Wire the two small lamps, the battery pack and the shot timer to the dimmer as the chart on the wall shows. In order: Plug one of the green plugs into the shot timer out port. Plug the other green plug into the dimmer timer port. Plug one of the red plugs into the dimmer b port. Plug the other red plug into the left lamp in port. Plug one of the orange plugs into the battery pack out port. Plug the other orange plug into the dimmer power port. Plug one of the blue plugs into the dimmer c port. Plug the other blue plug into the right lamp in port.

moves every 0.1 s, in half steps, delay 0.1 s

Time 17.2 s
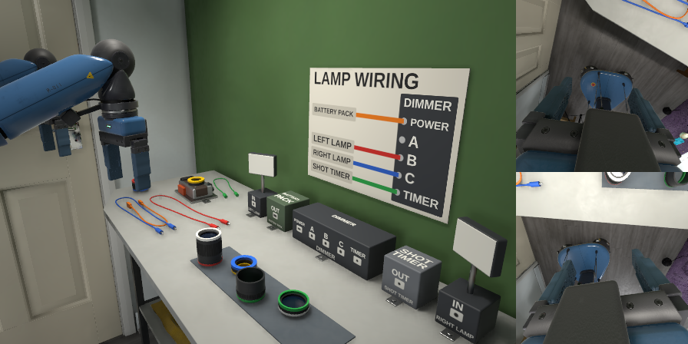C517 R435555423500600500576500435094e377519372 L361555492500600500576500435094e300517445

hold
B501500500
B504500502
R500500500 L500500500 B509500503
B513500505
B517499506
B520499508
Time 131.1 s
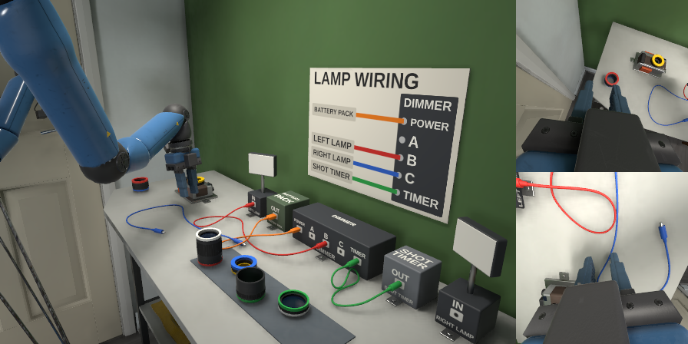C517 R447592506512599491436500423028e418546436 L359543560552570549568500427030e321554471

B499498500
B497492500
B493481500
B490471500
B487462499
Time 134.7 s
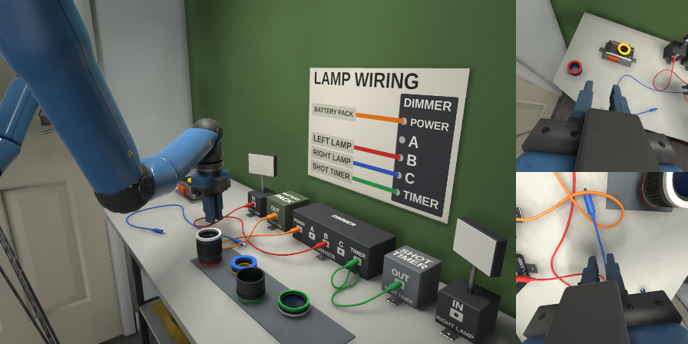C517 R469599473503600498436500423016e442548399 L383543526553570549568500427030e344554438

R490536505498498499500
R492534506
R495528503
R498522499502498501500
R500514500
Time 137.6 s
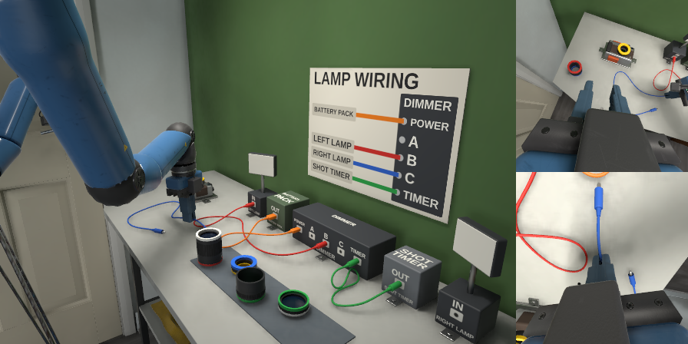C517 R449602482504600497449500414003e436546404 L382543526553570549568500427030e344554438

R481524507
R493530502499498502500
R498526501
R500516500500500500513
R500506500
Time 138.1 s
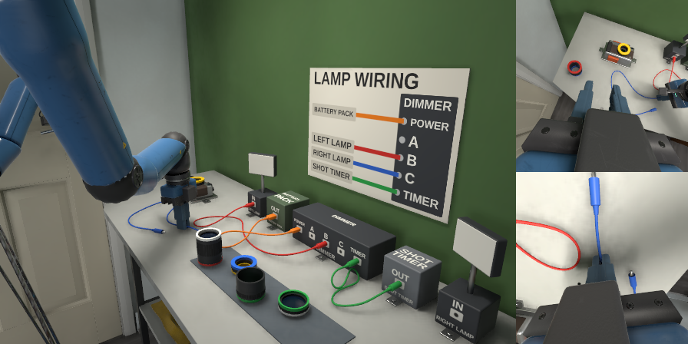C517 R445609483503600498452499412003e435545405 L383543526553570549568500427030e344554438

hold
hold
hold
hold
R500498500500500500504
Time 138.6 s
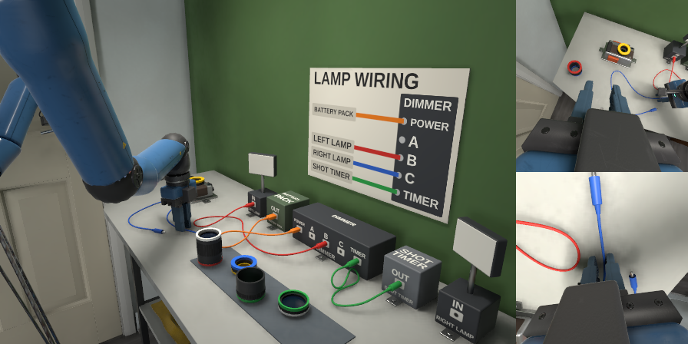C517 R445609483504600498452500412016e435545405 L383543526553570549568500427030e344554438

R500492500
R501482498
R506470495501500498500
R517462490499500498508
R537466480495502494500
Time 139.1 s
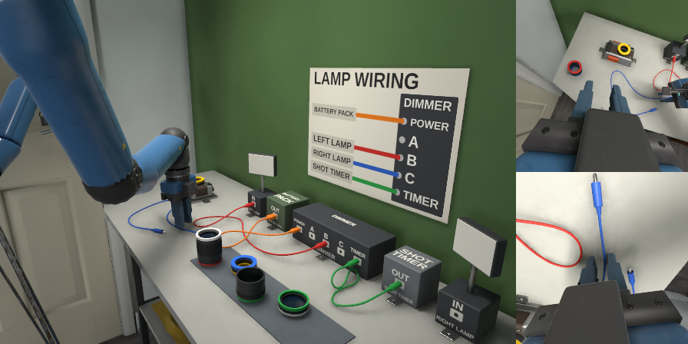C517 R447603482505600498452500412028e435546404 L382543526553570549568500427030e344554438

R555474470495504490500
R563482464493504488500
R565486463493504488500
R553490470494502492500
R535494481495502494500
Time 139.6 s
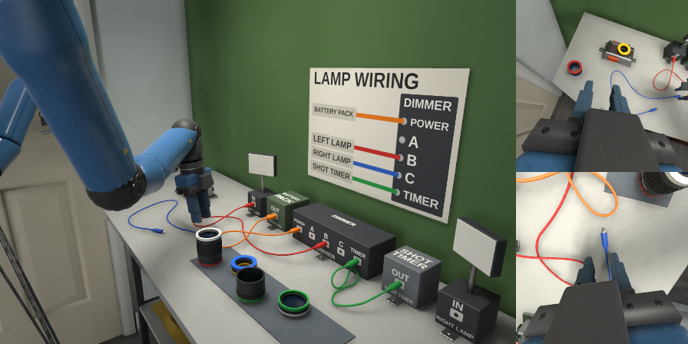C517 R462599474513599492449500414028e438547401 L383543526553570549568500427030e344554438

R517496492
hold
hold
R497508495501502498496
R496516491501504498500
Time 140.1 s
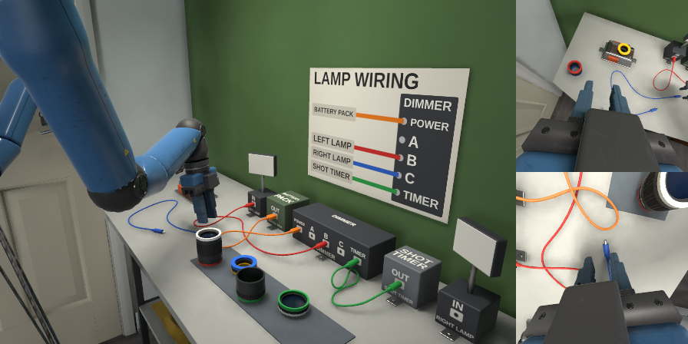C517 R465598473515599491449500414028e439548400 L383543526553570549568500427030e344554438

R495526490500504500500
R496532493500504500500
R497536495
R499532498
R500524500
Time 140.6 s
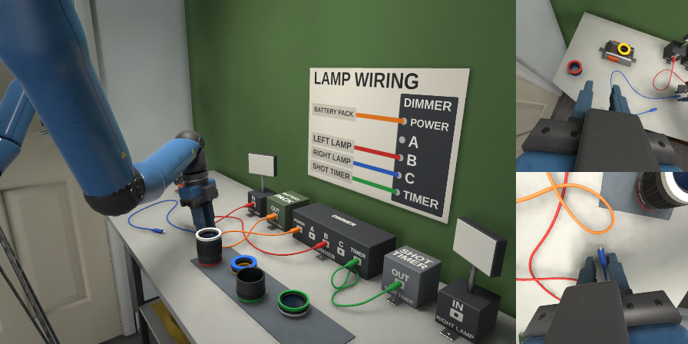C517 R464606470515598490446500416024e438548398 L383543526553570549568500427030e344554438

R500514500
R500506500
hold
hold
R500500500500500500476
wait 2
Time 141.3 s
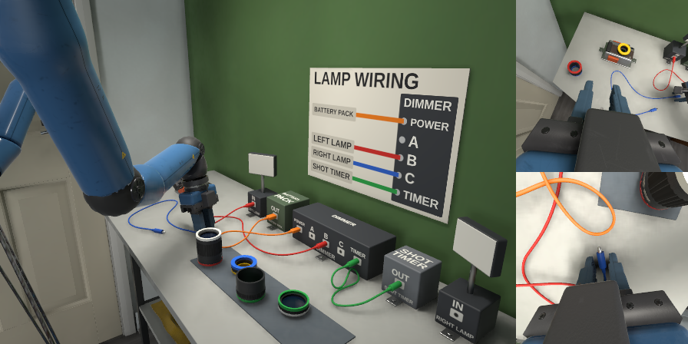C517 R464609470515598491446500416024e438548398 L383543526553570549568500427030e344554438

hold
hold
hold
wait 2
R500490500
R502478501
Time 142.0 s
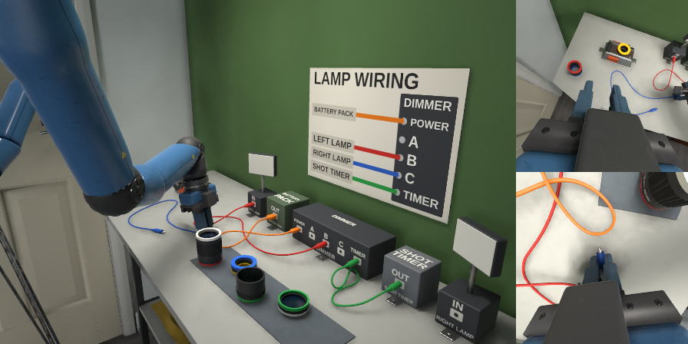C517 R464609471515598491446500416010e438548398 L383543526553570549568500427030e344554438

R509462505501498496500
R519444514504494495500
R534428527509488492500
R548420535512484489500
R555414539515482486500
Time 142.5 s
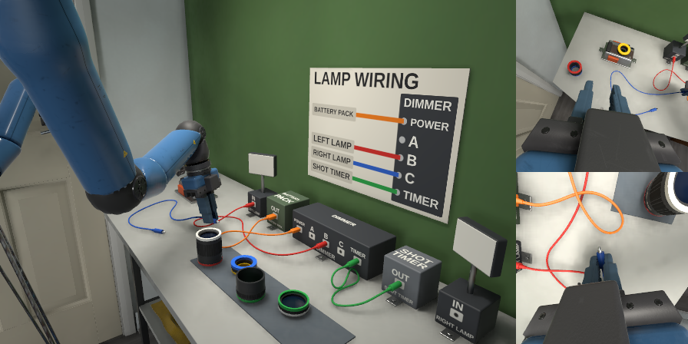C517 R470595475520598497452507413010e439547400 L382543526553570549568500427030e344554438

R559412542517482486500
R559412542517482486500
R558410544516480488500
R556412543516480488500
R557412540518482489500
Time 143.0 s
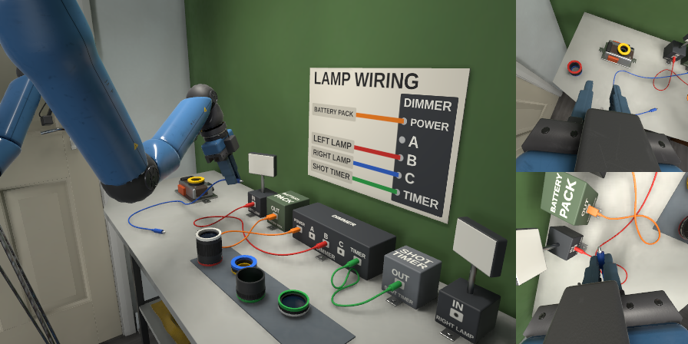C517 R484573485530594514468524408010e443545405 L383543526553570549568500427030e344554438

R558418523514482489500
R558428500507482490500
R560440467501484490500
R561448441496484491500
R564456425493484490500
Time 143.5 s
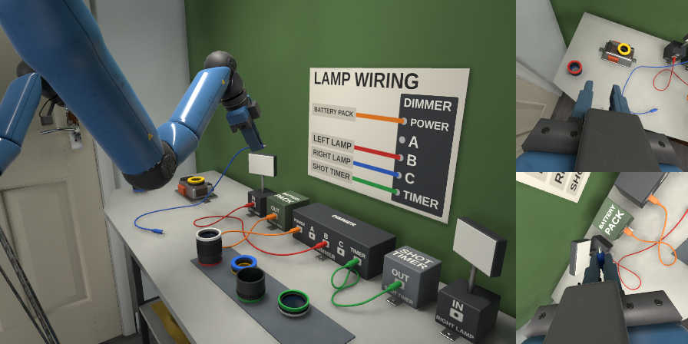C517 R500552488536589528487535407010e451541409 L383543527553570549568500427030e344554438

R565458419489486486500
R563460419489486486500
R563462419489484488500
R560468422489484488500
R555480425490484491500
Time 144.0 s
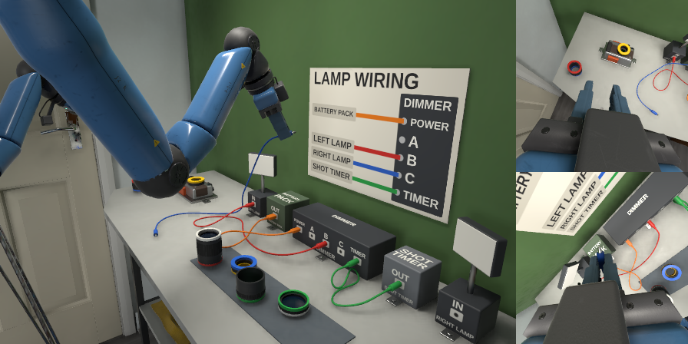C517 R517540466541587527505527404010e458542402 L383543526553570549568500427030e344554438

R542514433490482497500
R529548442489480501500
R519576449488478507500
R511594455486478511500
R509602457486478511500
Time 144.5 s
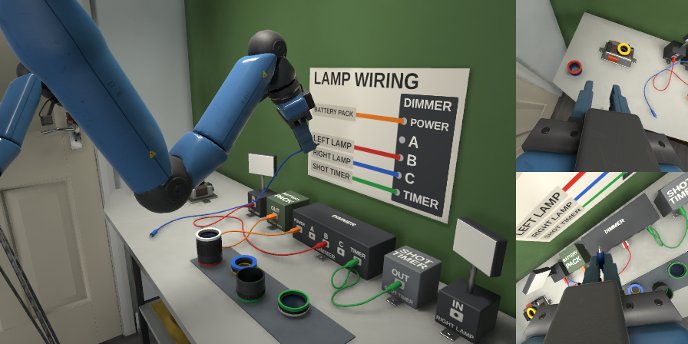C517 R528547448537589526524518405010e460546392 L383543526553570549568500427030e344554438

R509602457486478511500
R509600455485478510500
R509602455485478508500
R509600455485480508500
R511598455483480508500
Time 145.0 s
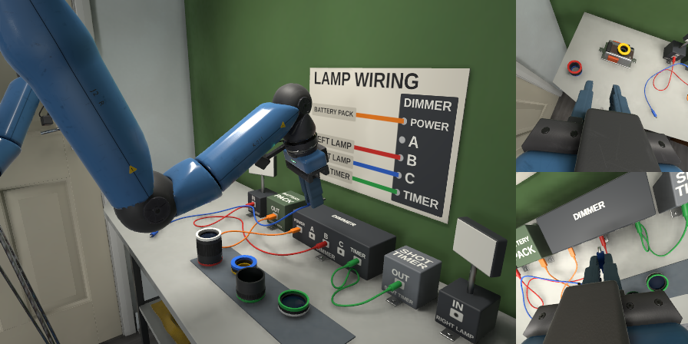C517 R530576436523595520543508410010e456550383 L383543526553570549568500427030e344554438

R513590462484482506500
R517580472488484505500
R522556488491490504500
R524534503
R520518510498498499500
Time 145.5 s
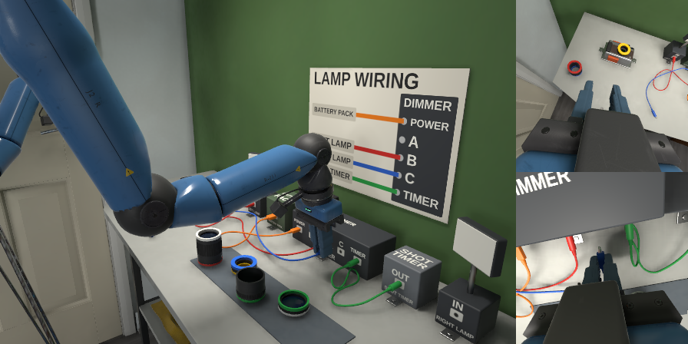C517 R535599428514598510556501417010e458549381 L383543526553570549568500427030e344554438

R514508508
R507502504
hold
R500498500
hold
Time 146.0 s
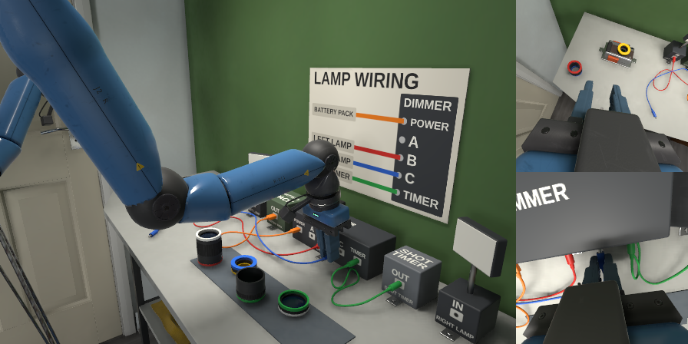C517 R538602429514598510556500417010e461548383 L383543526553570549568500427030e344554438

hold
R503500503
R507498506499500502500
R507498506
R507500504
R507500504
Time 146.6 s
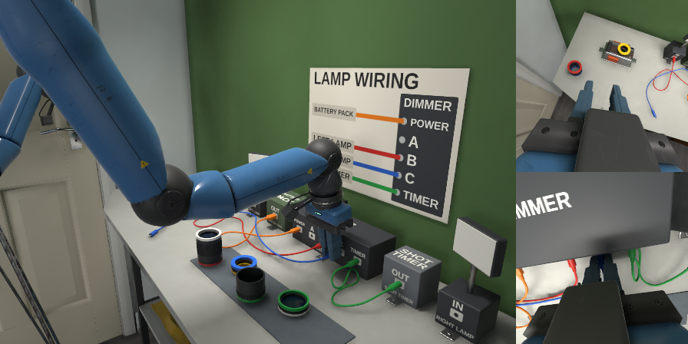C517 R539602430513599509556500417010e463547384 L383543526553570549568500427030e344554438

R509498505
R512500508
R514500508
R514500508
R518500509
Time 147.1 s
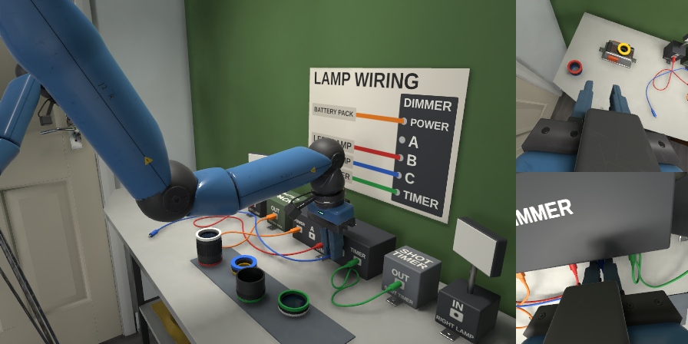C517 R540602431512599509556500417010e465546386 L382543526553570549568500427030e344554438

R519500512
R519500512
R516500509
hold
R512500508
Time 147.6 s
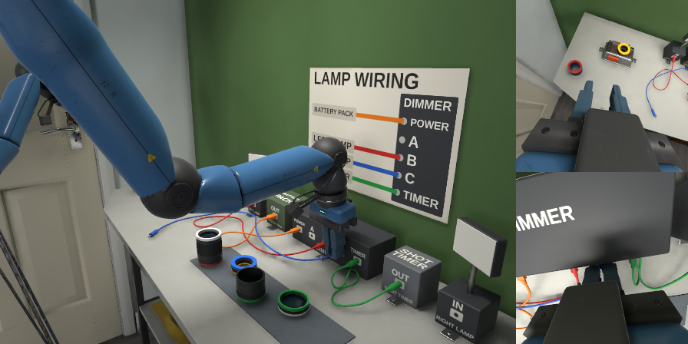C517 R541602432512599508556500417010e466545386 L382543526553570549568500427030e344554438

R509500505
R506500502
R502500501
R499498498
R497498497
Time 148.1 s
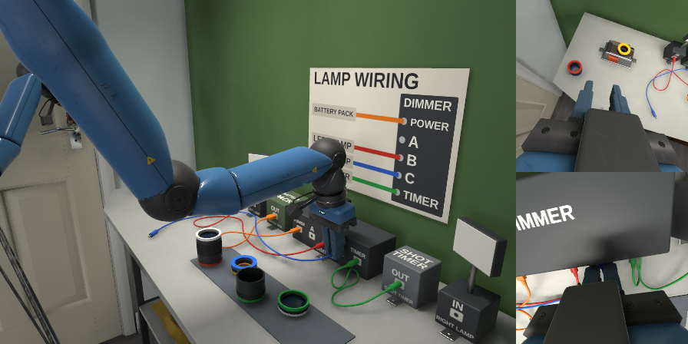C517 R541602432513599509556500417010e465546386 L383543526553570549568500427030e344554438

hold
hold
hold
R497498497500500500512
hold
hold
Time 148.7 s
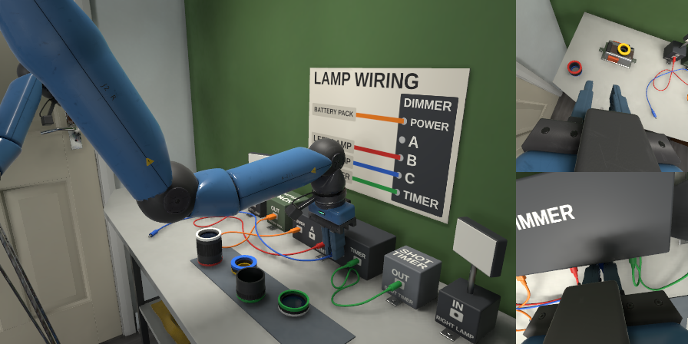C517 R541602432514599510556500417010e464546385 L383543527553570549568500427030e344554438

hold
hold
hold
hold
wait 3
R500496500
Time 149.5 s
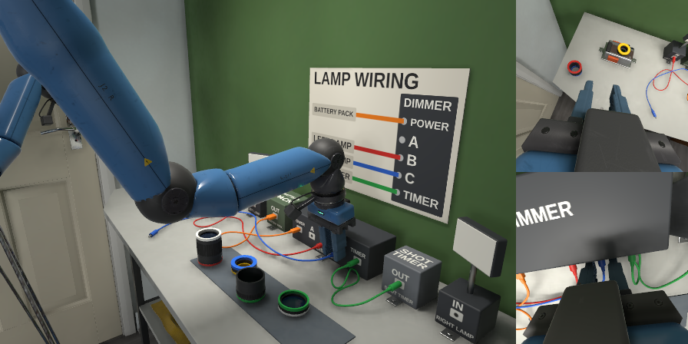C517 R541601431514599510556500417022e464546385 L382543526553570549568500427030e344554438

R498490499
R492480498500498500500
R484470497500494500500
R472468504500480500505
R454478514498462501500
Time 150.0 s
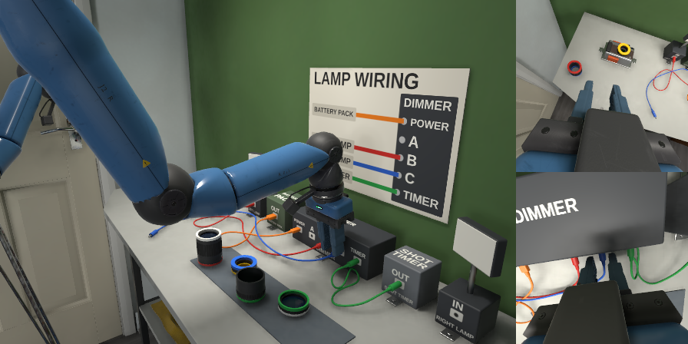C517 R539597431514599510558500419022e463547384 L383543526553570549568500427030e344554438

R439490522497446503500
R428498527497434503500
R421502529498426501500
R420502531498424501500
R420502531498426501500
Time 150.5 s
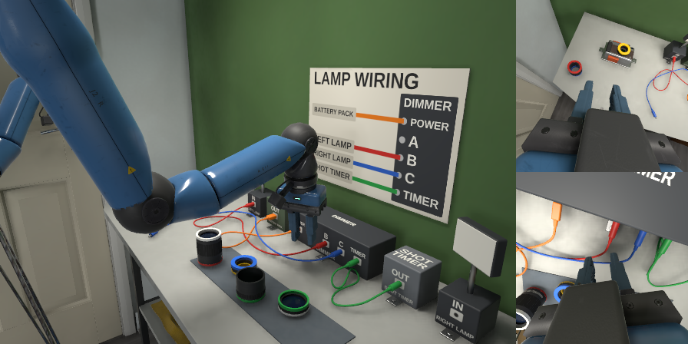C517 R522595437506599513591499460027e455550383 L383543526553570549568500427030e344554438

R421502529496426501500
R423502529496426501500
R421502529498426501500
R421502529498426501500
R421502527496426499500
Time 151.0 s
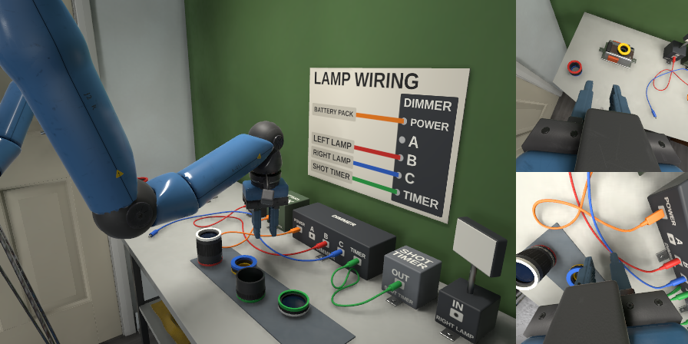C517 R500595445497599510596500529027e447552383 L383543526553570549568500427030e344554438

R423502528498426499500
R423502528498426499500
R423502529499426498500
R423502529499426498500
R425502528499426498500
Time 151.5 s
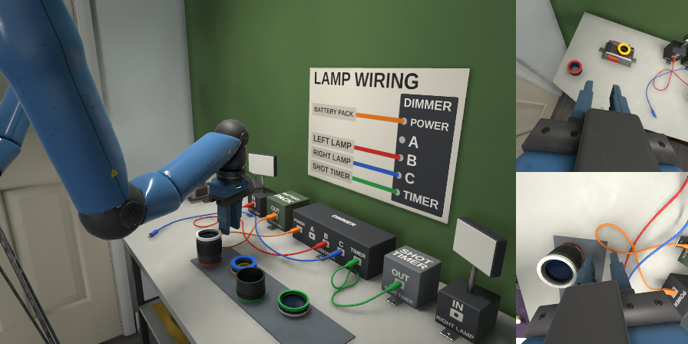C517 R479596453494600504553500585027e442552384 L383543526553570549568500427030e344554438

R425502528499426498500
R423502529501426498500
R423502529501426498500
R425502528501426498500
R425502530502426499500
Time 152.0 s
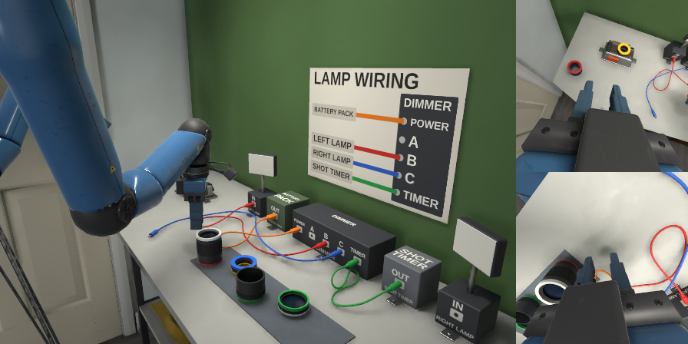C517 R457597462496600499484500599027e437552387 L383543526553570549568500427030e344554438

R425502530502426499500
R425500530502426499500
R427500529502428499500
R430502527502430499500
R441502524502442499500
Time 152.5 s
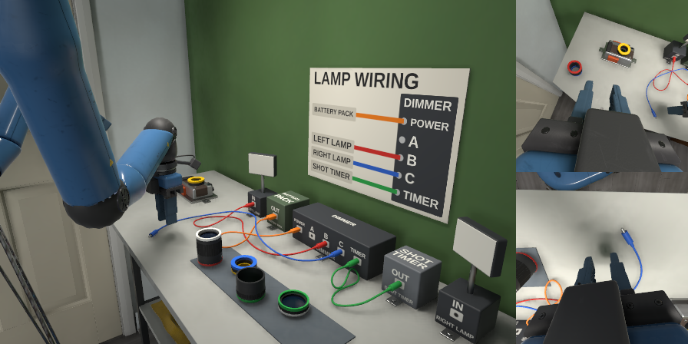C517 R435597471500600499419500559027e431550393 L383543526553570549568500427030e344554438

R458500517502460501500
R476500510502476501500
hold
hold
hold
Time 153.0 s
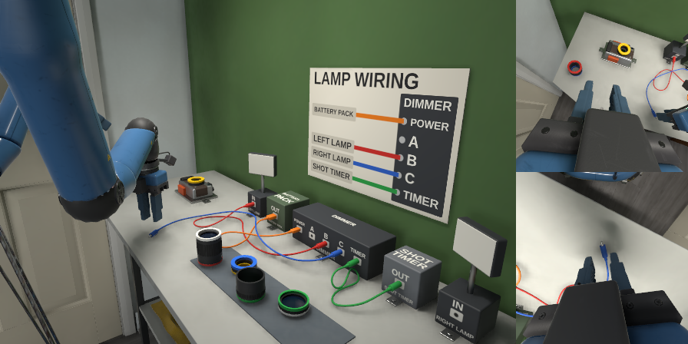C517 R427597474501600500406501535027e430550395 L382543526553570549568500427030e344554438

hold
R499508504488498505496
R498516508479496508500
R501524511472496511500
R501532511468496511500
